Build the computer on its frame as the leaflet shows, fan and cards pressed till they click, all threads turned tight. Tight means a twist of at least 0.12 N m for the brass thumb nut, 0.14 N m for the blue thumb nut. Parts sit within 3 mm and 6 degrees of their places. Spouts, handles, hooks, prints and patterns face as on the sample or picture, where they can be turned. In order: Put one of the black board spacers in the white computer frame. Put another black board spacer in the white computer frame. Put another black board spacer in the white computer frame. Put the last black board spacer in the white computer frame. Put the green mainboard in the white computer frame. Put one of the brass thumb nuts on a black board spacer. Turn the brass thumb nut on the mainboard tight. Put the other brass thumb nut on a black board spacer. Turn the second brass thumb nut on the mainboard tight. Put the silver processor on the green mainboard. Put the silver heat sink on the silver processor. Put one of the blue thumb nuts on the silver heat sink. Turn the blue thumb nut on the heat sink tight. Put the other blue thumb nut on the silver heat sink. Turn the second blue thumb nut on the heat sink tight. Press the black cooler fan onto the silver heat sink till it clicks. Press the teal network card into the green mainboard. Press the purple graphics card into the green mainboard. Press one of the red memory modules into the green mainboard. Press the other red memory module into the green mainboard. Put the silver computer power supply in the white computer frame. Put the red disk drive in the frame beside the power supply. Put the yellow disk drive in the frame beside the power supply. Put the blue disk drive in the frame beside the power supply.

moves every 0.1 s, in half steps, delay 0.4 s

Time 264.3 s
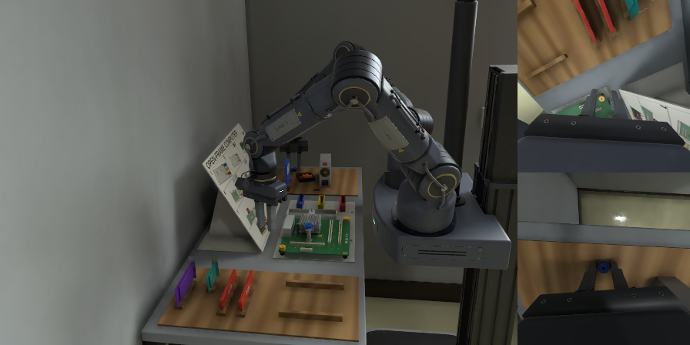C521 R530671704500600501600500494027e579558674 L497646529500600501424500565024e547545486

R501498497500500500494 L425498439499466503500
L439508451498472501500
L454516465500478500500
L474526479500488500500
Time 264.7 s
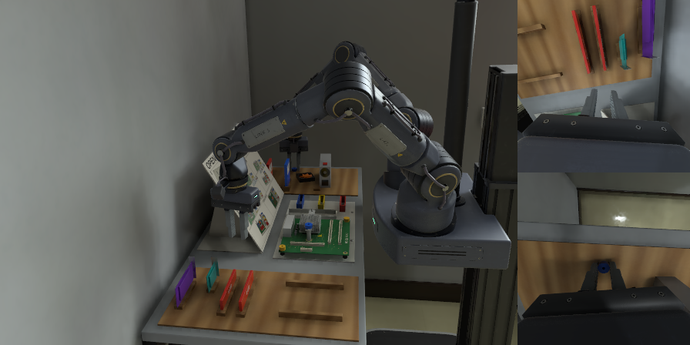C521 R530671704500600501600500494021e579558674 L479644516501600500409501542024e542550484

L488534489501494502500
L496536495
L501530497
L502520499
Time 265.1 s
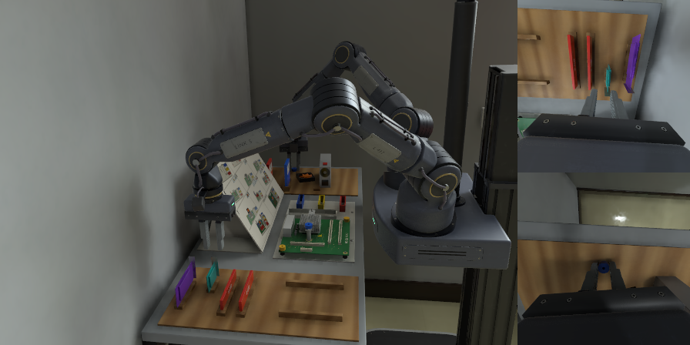C521 R530671704500600501600500494021e579558674 L466645506501600500402501522024e536558485

L502512499
hold
hold
hold
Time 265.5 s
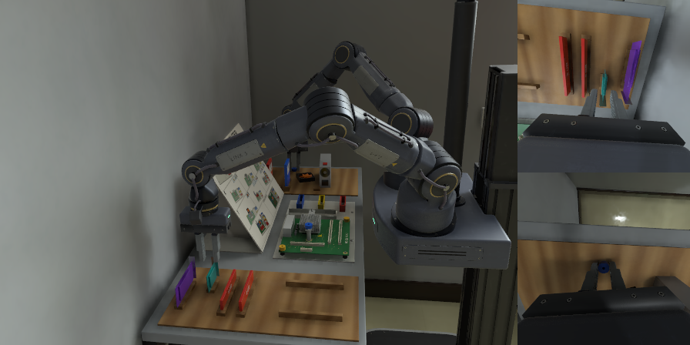C521 R530670704500600501600500494020e579558674 L464652504500600500402500519024e533561484

hold
L503498501
R503500501
L503498501
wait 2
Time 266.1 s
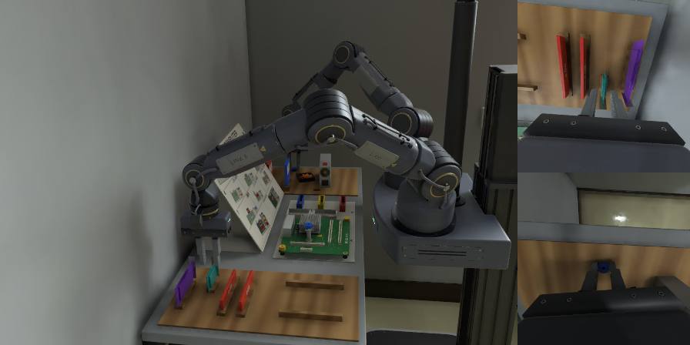C521 R530670704500600501600500494020e579558674 L464654504500600500402500519024e533562484

R502488499
R501476497 L502498499
R503460491500496500500
R506450479500492500500e513466477
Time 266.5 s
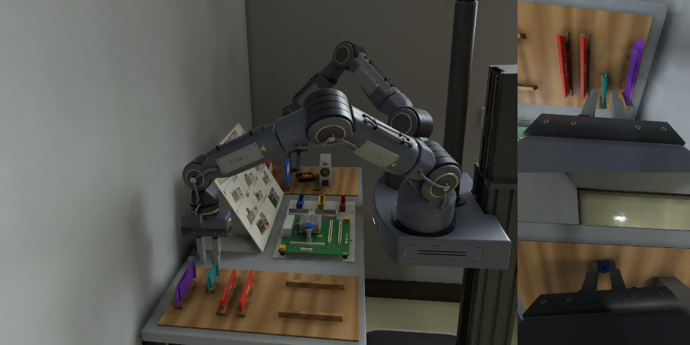C521 R530671704500600500600500494020e579558675 L464654504500600500402500519024e533562484

R510444461500484500500
R516448440500476500500
R521454419500468500500
R525462405500462500500
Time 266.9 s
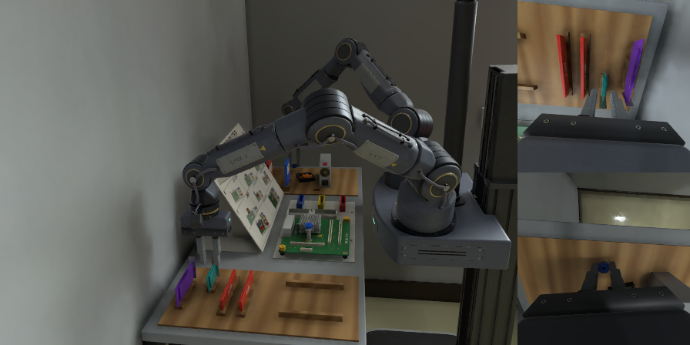C521 R530665703500600501600500496020e580555673 L464654504500600500402500519024e533562484

R526468396498458501500
R526474394497458499500
R525478392499458498500
R523478393500458500500
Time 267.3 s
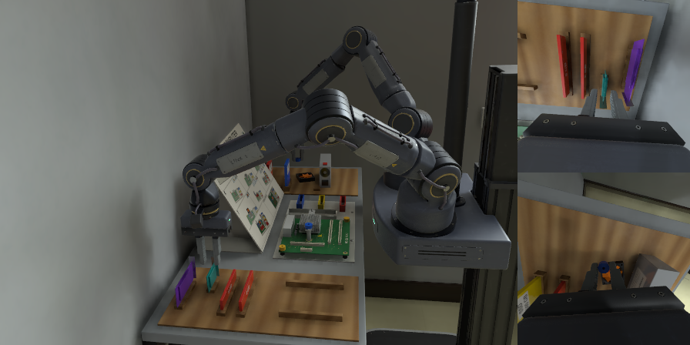C521 R533655690500600501599500515020e586545667 L464654504500600500402500519024e533562484

R519478394500458500500
R517478393498456501500
R512478392497456499500
R509478389497456499500
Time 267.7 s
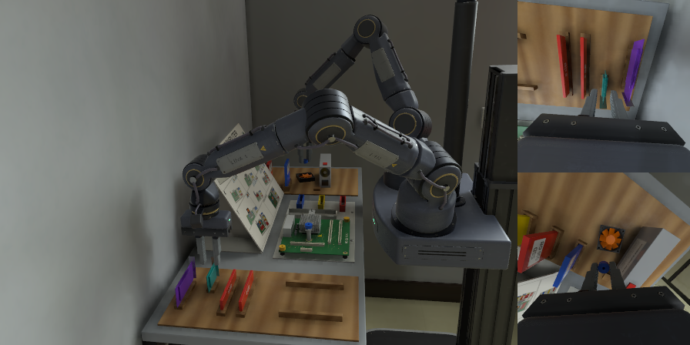C521 R538650667500600501590500544020e593537659 L464654504500600500402500519024e533562484

R503478391500458500500
R500478392500458500500
R495478392500456500500
R491478393498456501500
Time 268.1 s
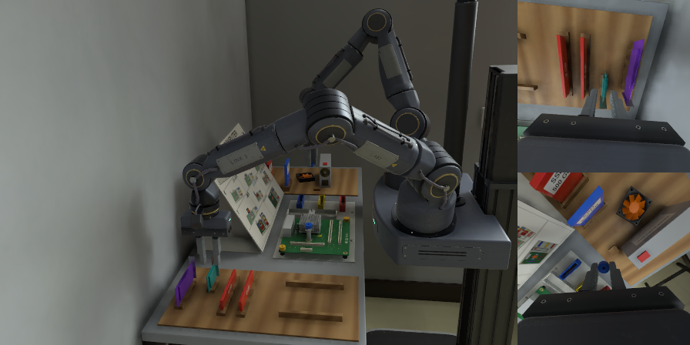C521 R541646645500600500572500570020e597533654 L464654504500600500402500519024e533562484

R490478394498458501500
R486478391498458501500
R484482391500458500500
R484486396500458500500
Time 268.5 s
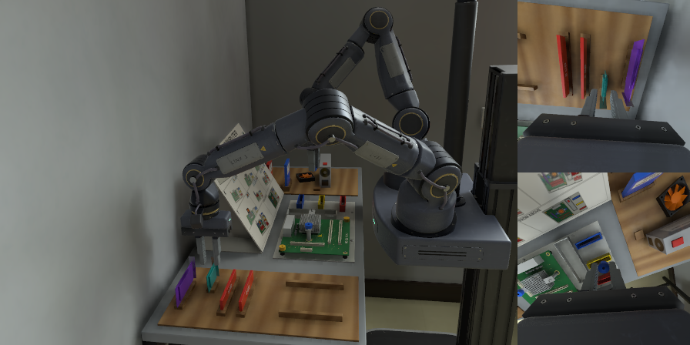C521 R540641623500600501546500589020e595531649 L464654504500600500402500519024e533562484

R484496402498460501500
R488508415498466501500
R492522437500476500500
R494532456500482500500
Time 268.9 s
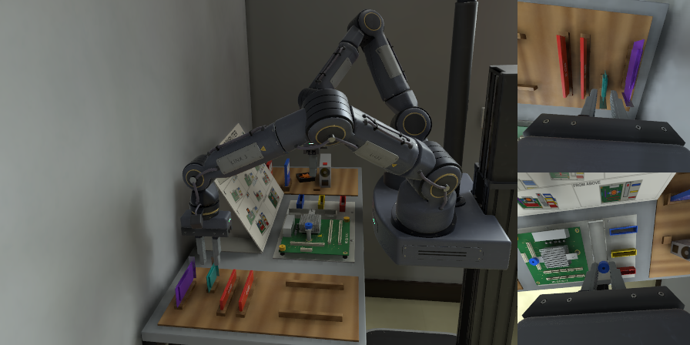C521 R537637600499600500518500598020e585532645 L464654504500600500402500519024e533562484

R498542475498490501500
R501546489498496501500
R501542497
R502534499
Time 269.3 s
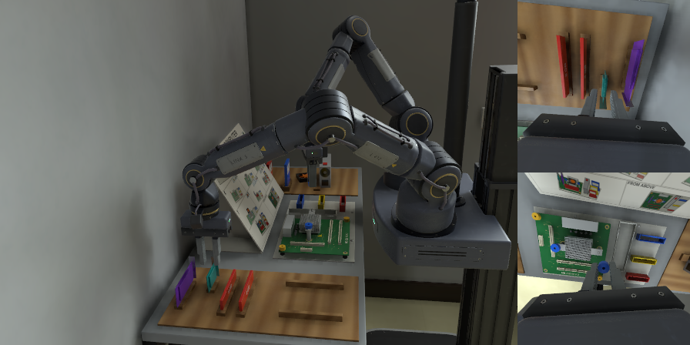C521 R534640584500600500495500600020e573536637 L464654504500600500402500519024e533562484

R503522501
R503512503
hold
R503500501
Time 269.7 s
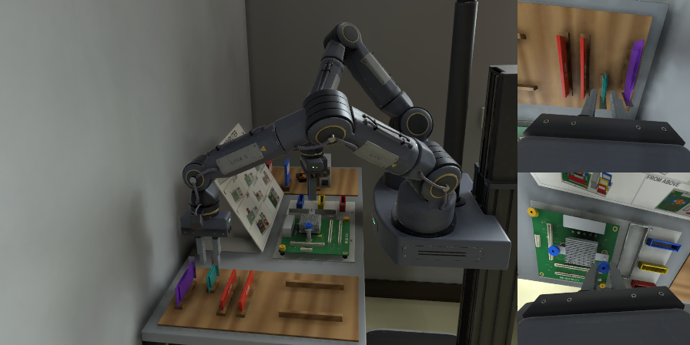C521 R534649581500600500492500600020e566540634 L464654504500600500402500519024e533562484

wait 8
R501500504
hold
hold
hold
hold
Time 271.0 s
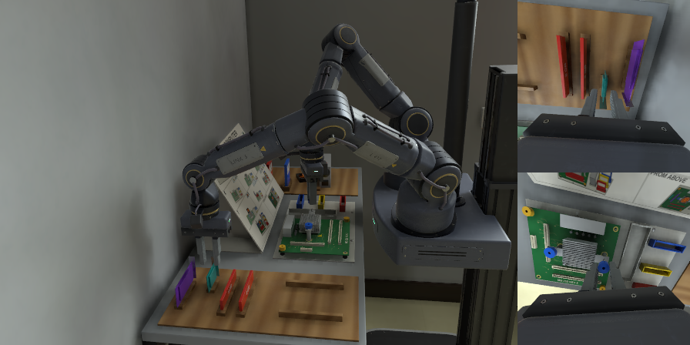C521 R534651581500600500492500600020e564541633 L464654504500600500402500519024e533562484

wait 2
R504508501
R504518501
R504524501
R503524501
R501518502
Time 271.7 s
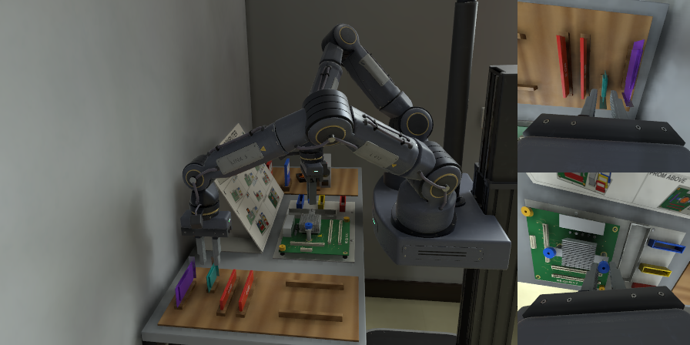C521 R534652582500600500492500600020e564542633 L464654504500600500402500519024e533562484

R500510500
R500504500
hold
hold
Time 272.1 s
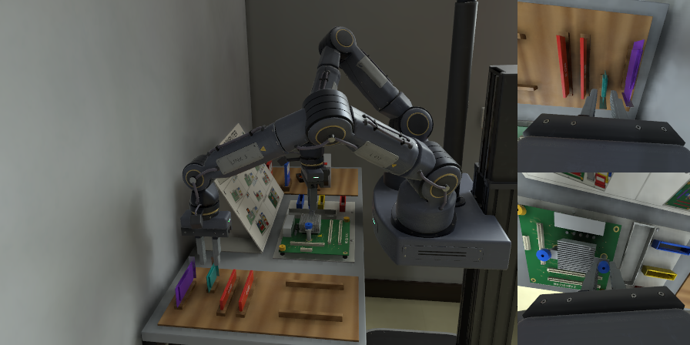C521 R534657582500600500492500600021e561543632 L464654504500600500402500519024e533562484

R502502499500516500500
R502502499500540500500
R502502499500572500500
R502502499500598500500
R502502499500612500500e513480458
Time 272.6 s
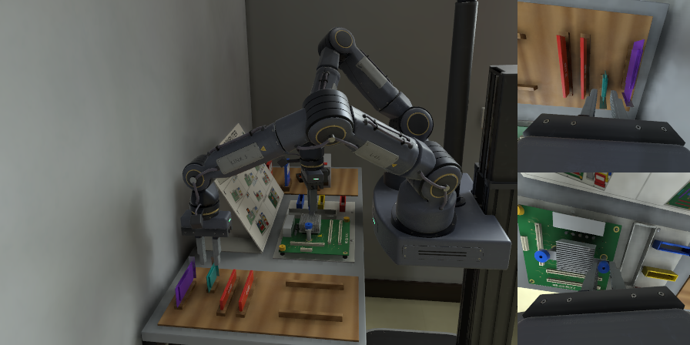C521 R534657582500600500493500600020e561544632 L464654504500600500402500519024e533562484

R500502500501616502500
R500502500501616502500
R500502500500614500500
R500502500500614500500
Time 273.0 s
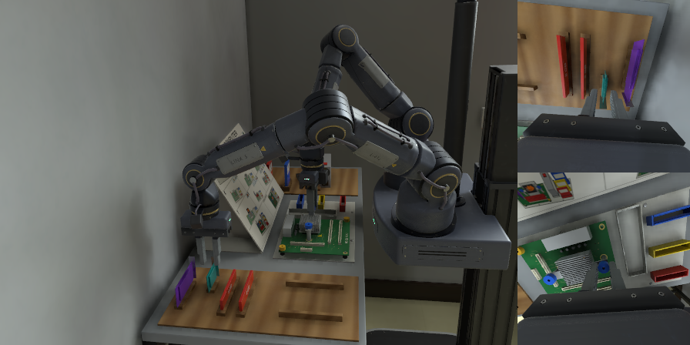C521 R534657581500600500545500589020e562542628 L464654504500600500402500519024e533562484

R501502502500616500500
R501502502500616500500
R501502502500616500500
R501502502500616500500
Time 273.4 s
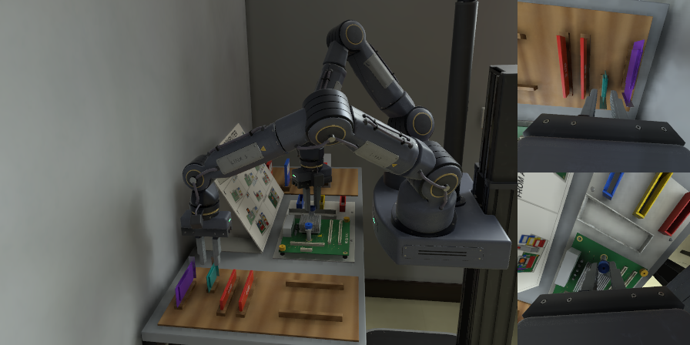C521 R534657581500600501596500528020e566538619 L464654504500600500402500519024e533562484

R503502501501614502500
R503504501501614502500
R503504501500616500500
R503502501500616500500e517500450
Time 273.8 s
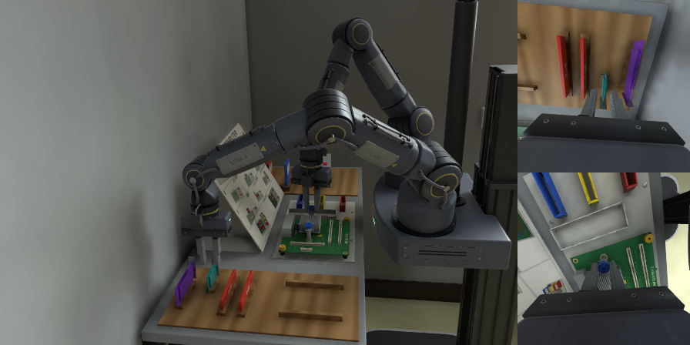C521 R534657581501600501586500449020e569535612 L464654504500600500402500519024e533562484

R503502501500616500500
R503502501500616500504
R503502501500616500500
R503502501500614500500
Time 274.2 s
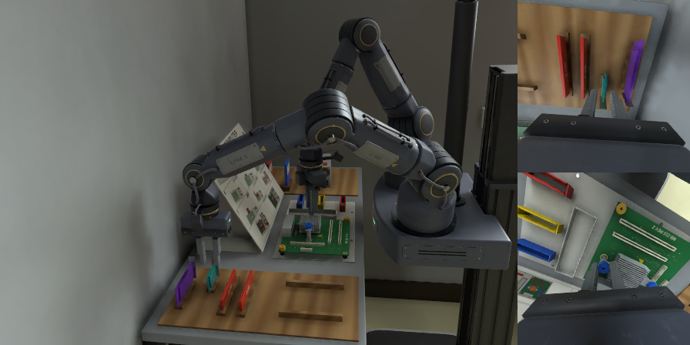C521 R534657582501600500523500403020e572534603 L464654504500600500402500519024e533562484

R503502501500614500500
R503502501500616500500
R504502501500614500500
R504502501500612500500
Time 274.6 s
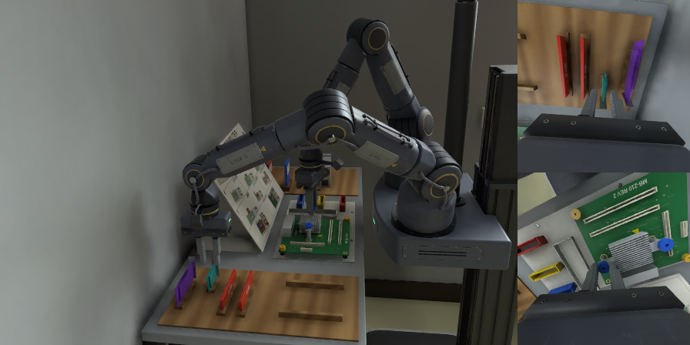C521 R534657582501600500445500416019e576534594 L464654504500600500402500519024e533562484

R504502499500610500500
R502502499500586500500
R502502499500560500510
R502502499500532500507
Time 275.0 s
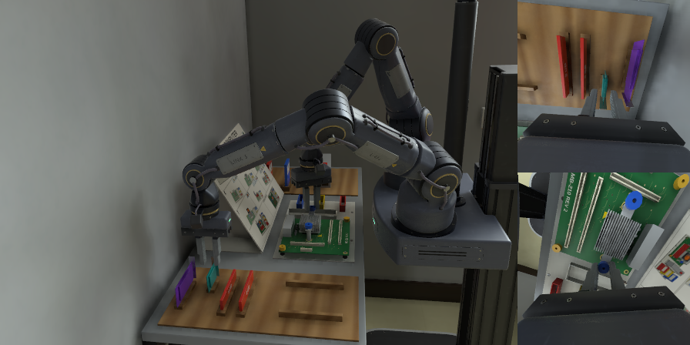C521 R534657582501600499401500483019e580535585 L464654504500600500402500519024e533562484

hold
hold
hold
hold
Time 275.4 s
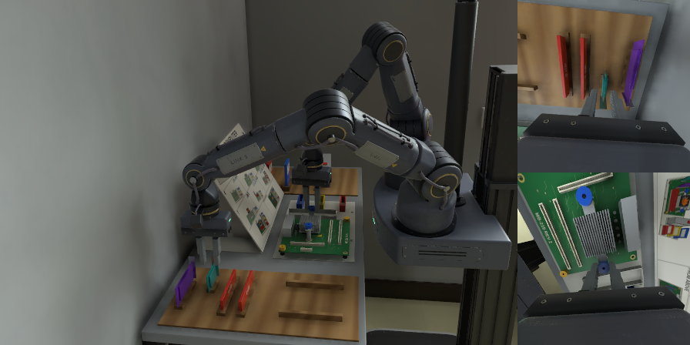C521 R534657582500600499407500537019e583538577 L464654504500600500402500519024e533562484

hold
hold
hold
R503498501500470500500
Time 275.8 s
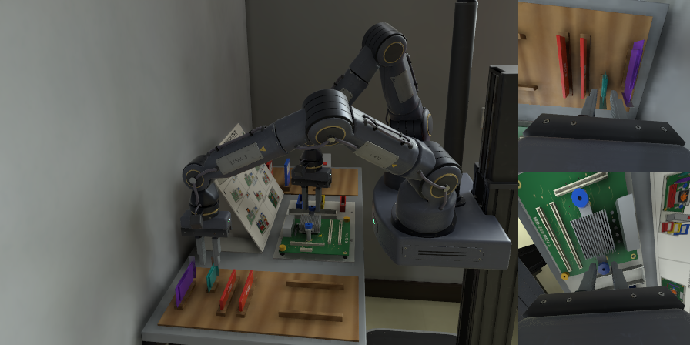C521 R534658582500600499408500539026e583538576 L464654504500600501402500519024e533562484

R503498501500440500500
R501500502500412500500
R501500502500396500500e483490537
R503498501500388500500
R503498501500384500500
R503498501500386500500
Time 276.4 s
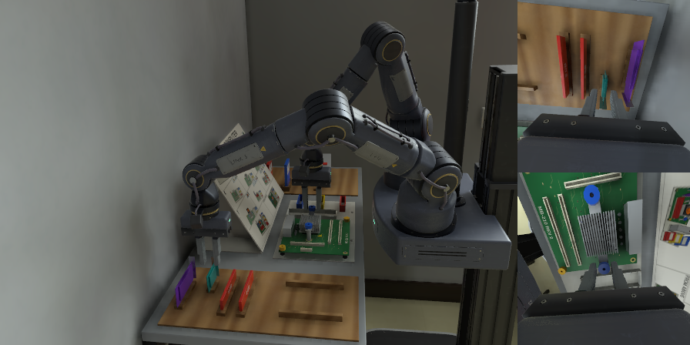C521 R534658582501600499402501519026e582537578 L464654504500600501402500519024e533562484

R503498501498386501500
R503498501498386501500
R503500501500386500500
R503500501500384500500
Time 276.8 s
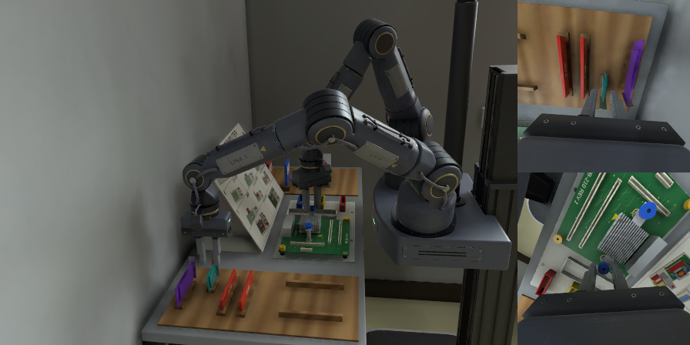C521 R534658582501600500417501444026e579535587 L464654504500600501402500519024e533562484

R503498501500384500500
R503498501500386500500
R503498501500384500500
R503500501500386500500
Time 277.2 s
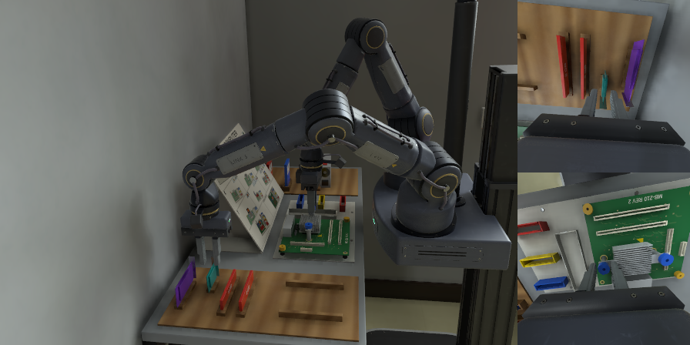C521 R534658582500600500485500401026e575534597 L464654504500600501402500519024e533562484

R503500501500386500500
R503498501500386500500
R501498502500384500500
R501498502500384500500
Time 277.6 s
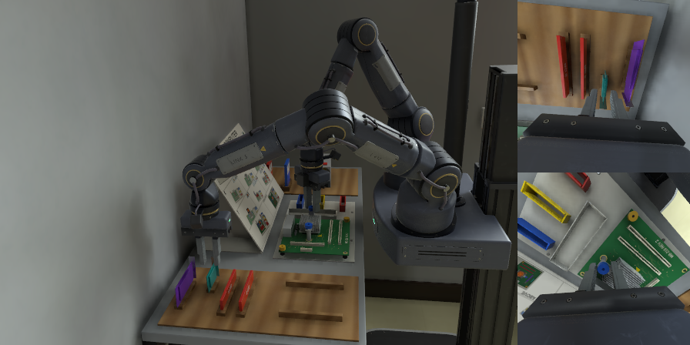C521 R534658582500600501563500423026e571534607 L464654504500600501402500519024e533562484

R503500501500384500500e484512533
R503500501500382500500
R503500501500382500500
R501498502500384500500
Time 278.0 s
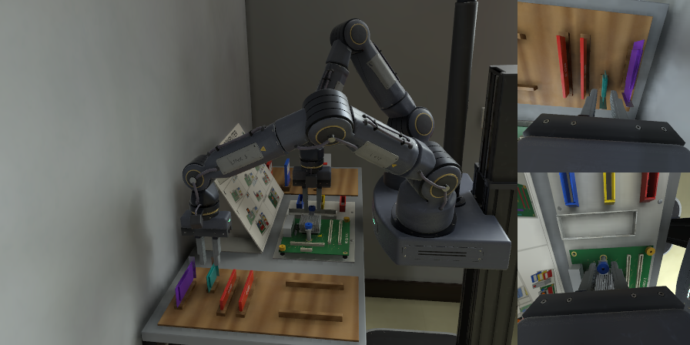C521 R534658582500600501600500494026e567536616 L464654504500600501402500519024e533562484

R503498501500388500500
R503498501500386500500
R503500501500388500500
R503500501499400498500
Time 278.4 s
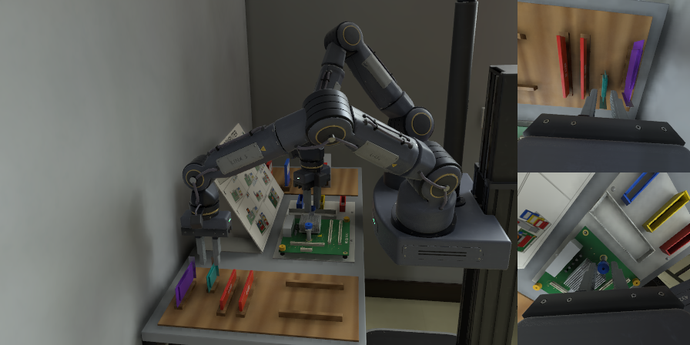C521 R534658582500600501571500571026e564539623 L464654504500600501402500519024e533562484

R503500501499424498494
R502498499498454501500
hold
R503498501500498500494
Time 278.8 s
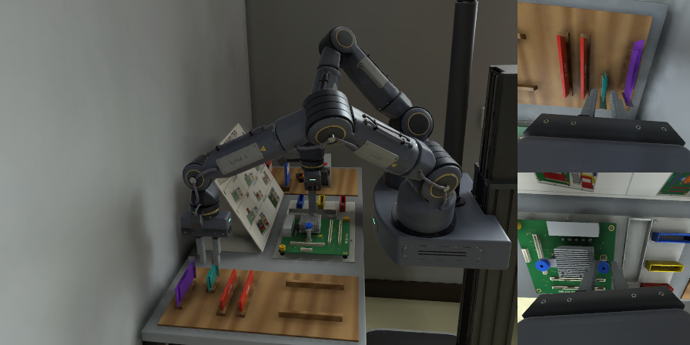C521 R534658582499600500497500600026e561543631 L464654504500600501402500519024e533562484

R503500501500508500494
R503500501500530500500
R503500501500558500494
R503500501500586500500
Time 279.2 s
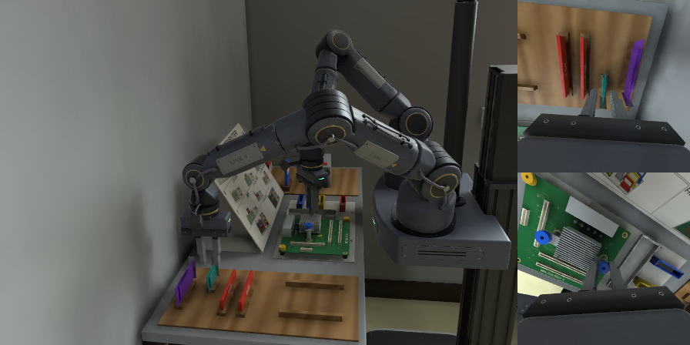C521 R534658582500600500461500592021e559546634 L464654504500600500402500519024e533562484

R503500501500604500500
R503500501500614500500
R503500501500618500500
R503500501500618500500e517480456
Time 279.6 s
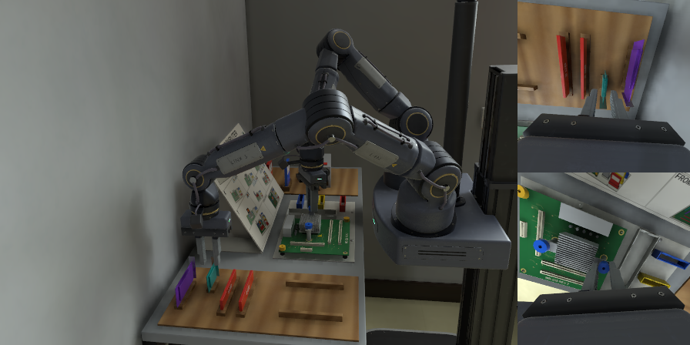C521 R534658582500600500482500598020e560545632 L464654504500600500402500519024e533562484

R503500501500614500500
R503500503500616500500
R503500503500614500500
R503500503502616499500
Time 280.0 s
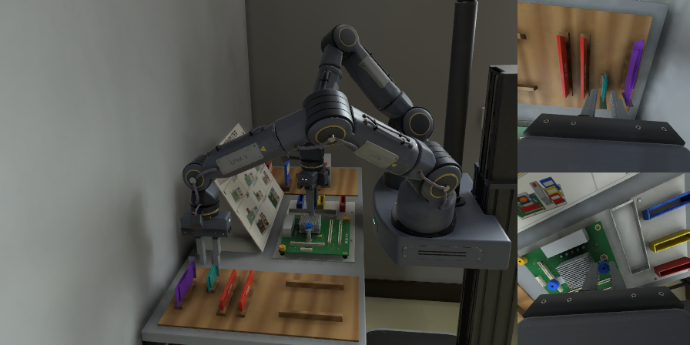C521 R534658581500600500557500582019e563541626 L464654504500600500402500519024e533562484

R503500503502618499500
R503500503502616499500
R503500503500614500500
R505500503500616500500
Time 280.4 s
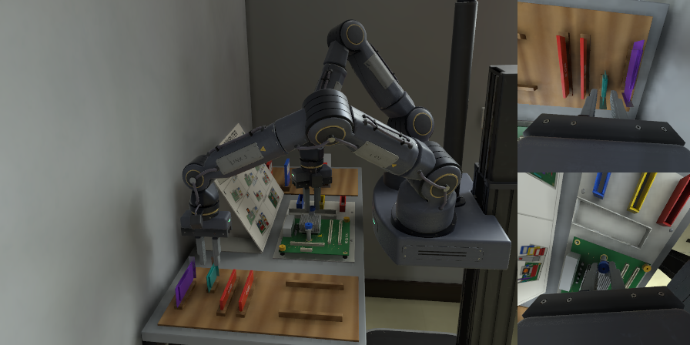C521 R534658581500600500599500515019e567537617 L464654504500600500402500519024e533562484

R505500503502616499500
R505500503502616499500
R505500503500616500500
R505500503500612500500
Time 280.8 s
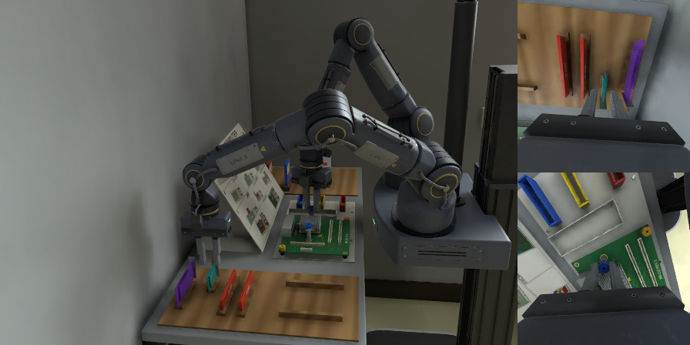C521 R534658581500600500577500436019e570535609 L464654504500600500402500519024e533562484

R505500503500614500500
R504500501500616500500e519504445
R504500501500616500500
R504500501500616500500
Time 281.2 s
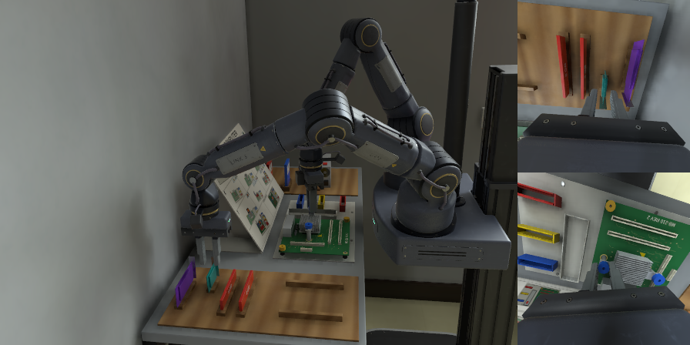C521 R534658582500600500504500400019e574534600 L464654504500600500402500519024e533562484

R504500501500614500500
R504500501500616500500
R504500501500612500500
R504500499500598500500
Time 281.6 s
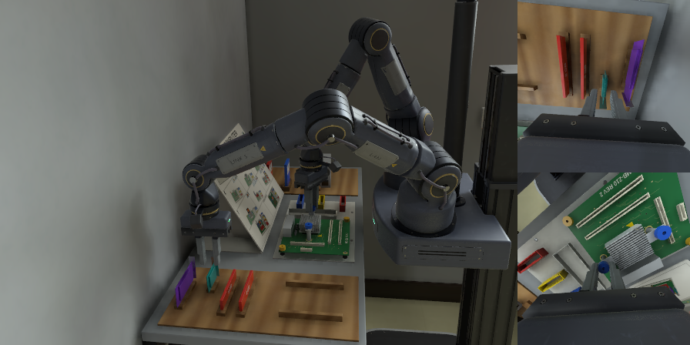C521 R534658582500600500429500430019e578534590 L464654504500600500402500519024e533562484

R504500499500578500510
R504500499500544500507
hold
R503500501
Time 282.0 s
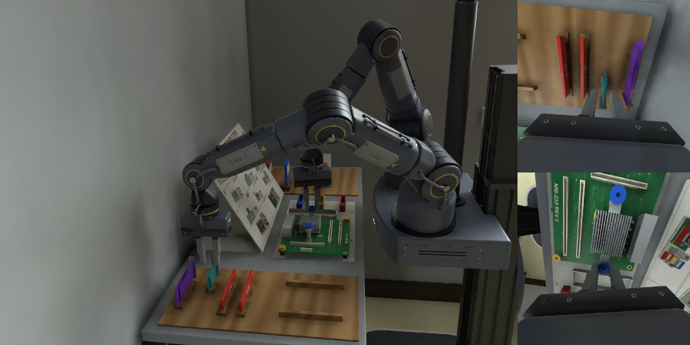C521 R534658582500600500400500503019e582536580 L464654504500600500402500519024e533562484

hold
hold
hold
hold
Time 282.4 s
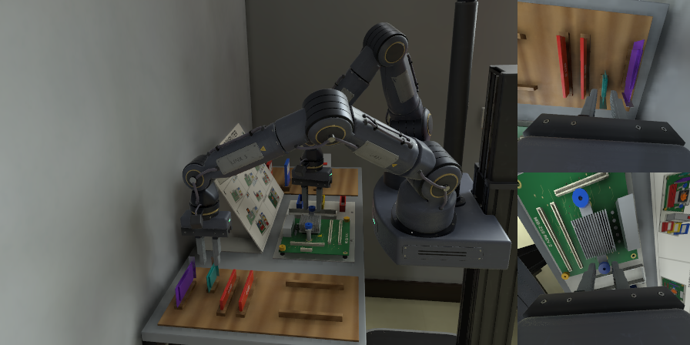C521 R534658581500600500408500539029e584538575 L464654504500600501402500519024e533562484

hold
R503498501500472500500
R501498502500440500500
R501498502500412500500
R501500502500394500500
